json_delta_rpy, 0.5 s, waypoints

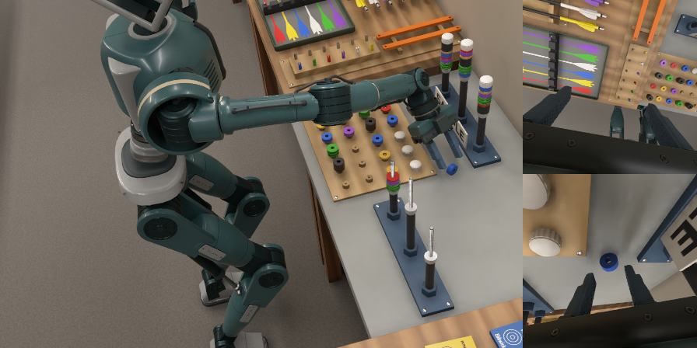R 638 -250 827, 25 -53 -81, 92 40 1, 44. L 507 303 1176, 0 0 -100, 0 -100 0, 110. Base. Camera 139 -1327 2049, 3 70 -72, 97 -20 -16

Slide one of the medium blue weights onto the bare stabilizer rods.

{"right": {"position": {"x": 0.0, "y": 0.0, "z": -28.0}, "rotation": {"roll": 0.3, "pitch": -0.1, "yaw": 0.6}}, "left": {"position": {"x": -0.1, "y": -0.3, "z": -0.4}}, "base": {"forward": -0.2, "left": -0.4, "turn_left": 0.0}}
